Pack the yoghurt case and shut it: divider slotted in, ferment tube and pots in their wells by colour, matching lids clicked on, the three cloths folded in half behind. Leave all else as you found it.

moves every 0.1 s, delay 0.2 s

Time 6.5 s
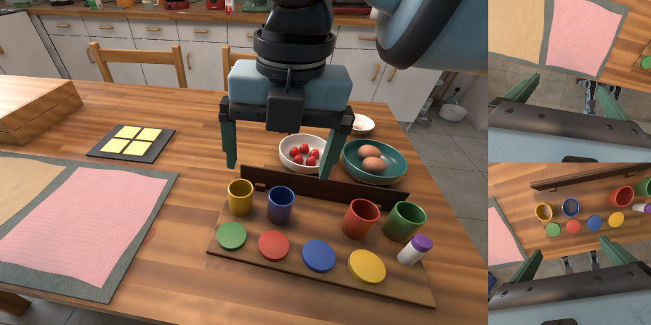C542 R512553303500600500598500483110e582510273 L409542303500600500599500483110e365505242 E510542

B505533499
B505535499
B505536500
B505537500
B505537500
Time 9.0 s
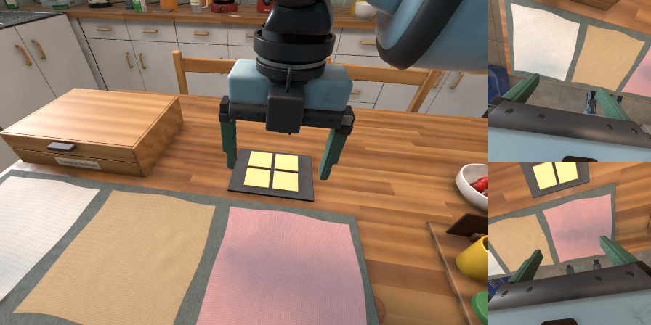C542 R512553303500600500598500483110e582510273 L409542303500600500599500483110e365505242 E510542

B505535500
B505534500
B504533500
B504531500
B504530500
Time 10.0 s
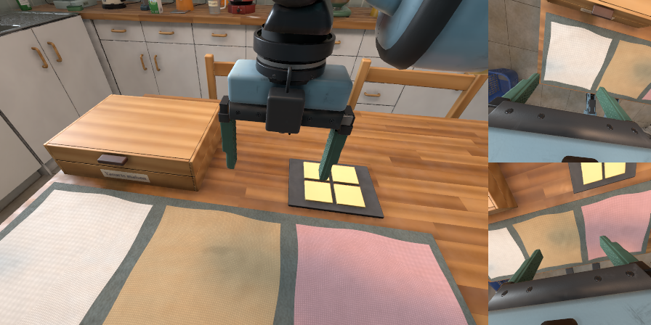C542 R512553303500600500598500483110e584510272 L409542303500600500599500483110e366505242 E510542

B503521500
B503520500
B502519500
B502517500
B502515500
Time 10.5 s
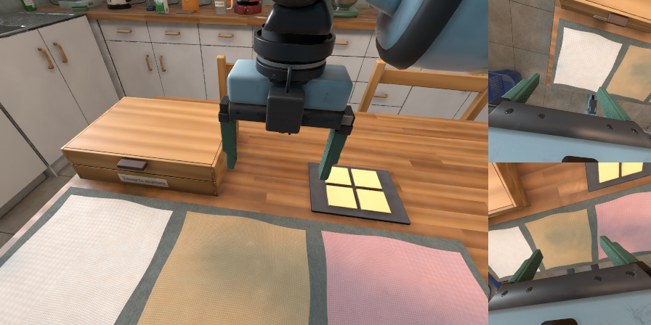C542 R512553303500600500598500483110e582510273 L409542303500600500599500483110e365505242 E510542

B502513500
B502511500
B501510500
B501508500
B501506500
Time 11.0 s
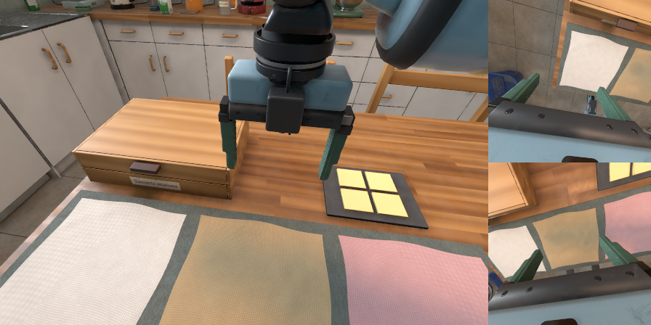C542 R512553303500600500598500483110e582510273 L409542303500600500599500483110e365505242 E510542

B501504500
B500503500
hold
hold
hold
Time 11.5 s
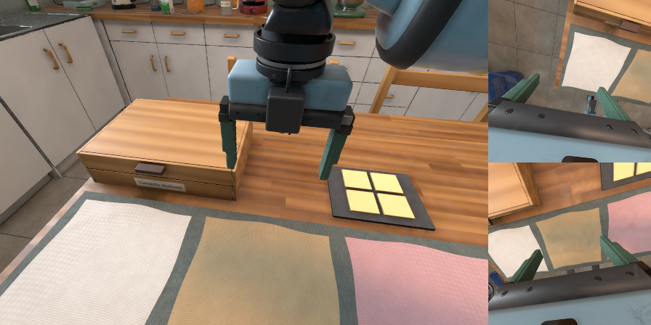C542 R512553303500600500598500483110e582510273 L409542303500600500599500483110e365505242 E510542

hold
hold
hold
B501499498
B503493492
B507485482
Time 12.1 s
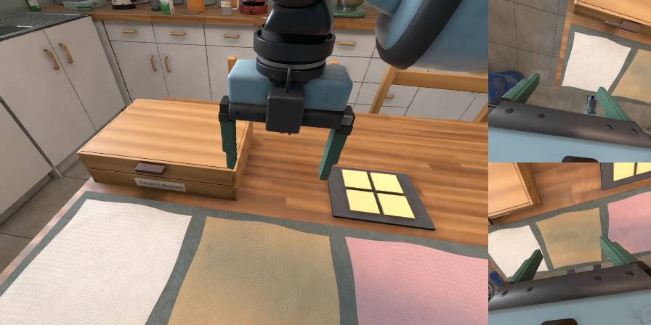C542 R512553303500600500598500483110e582510273 L409542303500600500599500483110e365505243 E510542

B510477472
B513472465
B514470462
B513472464
B511476470
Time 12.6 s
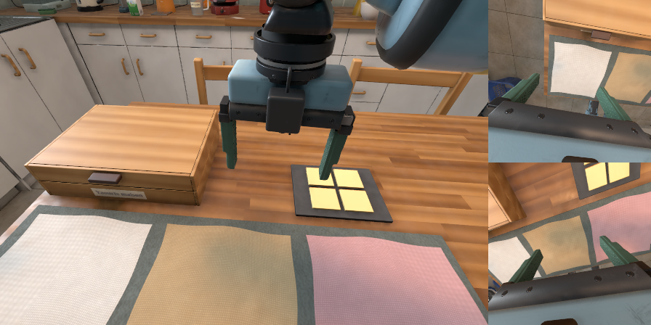C542 R512553303500600500598500483110e582510273 L409542303500600500599500483110e365505242 E510542

B508483479
B504492489
hold
hold
hold
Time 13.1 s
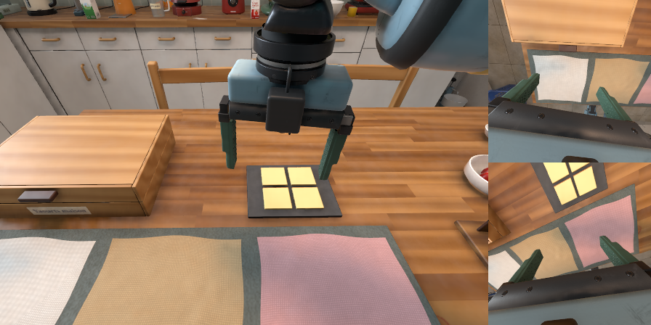C542 R512553303500600500599500483110e582510273 L409542303500600500599500483110e364505242 E510542

hold
hold
hold
hold
L500506502504499500500
L500513504508498499494
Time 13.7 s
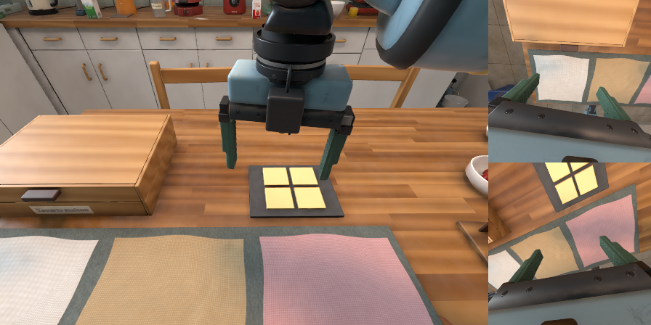C542 R512553303500600500598500483110e582510273 L409542303500600500599500483110e365505242 E510542

L499518505511497499500
L499521506513496499497
L499523507514496499500
L499523507514497499496
L499522507514497499500
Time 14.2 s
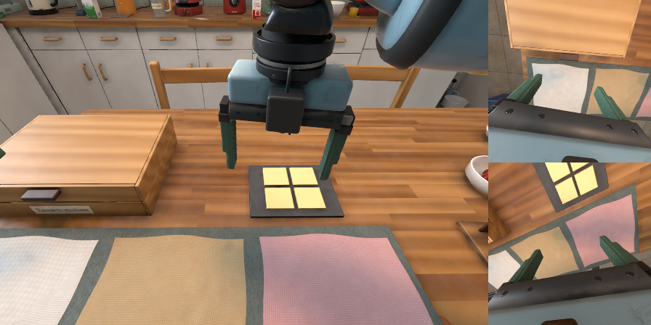C542 R512553303500600500598500483110e582510273 L409551305501598518599501488101e358521240 E510542

L500522507514496499496
L500522507515496499500
L500522507515497499497e507571505
L500522507514497499500e509556496
L500521506513496499500e508545488
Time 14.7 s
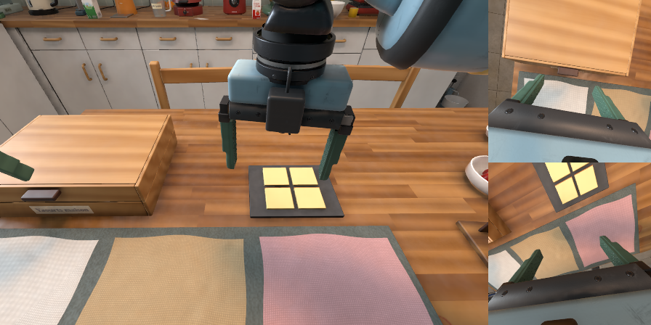C542 R512553303500600500598500483110e582510273 L408562309501589545600501496090e357556243 E510542

L500515505511497499500e507533488
L500510503507498500500
L500505501503499500500
L500502500501500500497
L500500500500500500497
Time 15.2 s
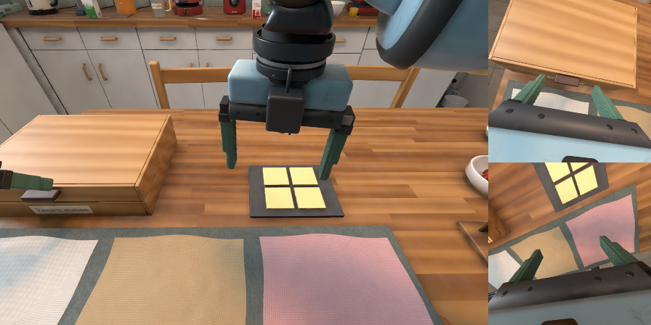C542 R512553303500600500598500483110e582510273 L408571312499579561600500501090e360572238 E510542

hold
hold
hold
L500505502
L499510504501500500494
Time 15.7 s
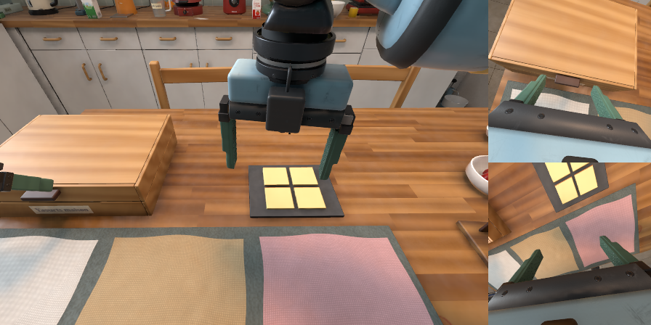C542 R512553303500600500598500483110e582510273 L408571312499579561600500501087e360572238 E510542

L499515505
L499518506500500500496
L500519507
L500518507
L499514505
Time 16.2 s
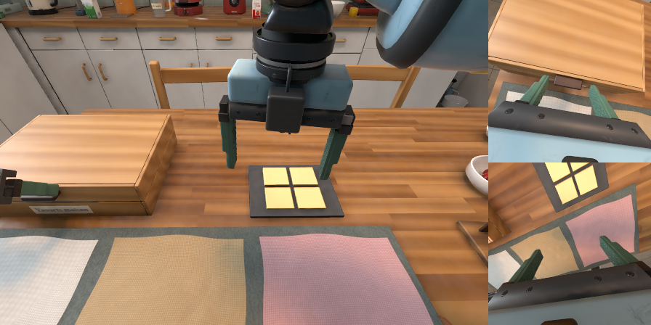C542 R512553303500600500598500483110e582510273 L408578314499579562600500501077e362577236 E510542

L499509503
L500504501
L500501500500500500497
hold
hold
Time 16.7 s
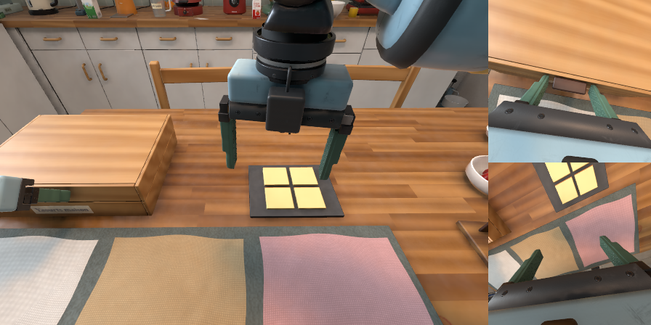C542 R512553303500600500598500483110e582510273 L408583316499579562600500501077e363579234 E510542

hold
hold
L500500500500500500460
L500500500500500500460
L500500500500500500460
L500500500500500500490
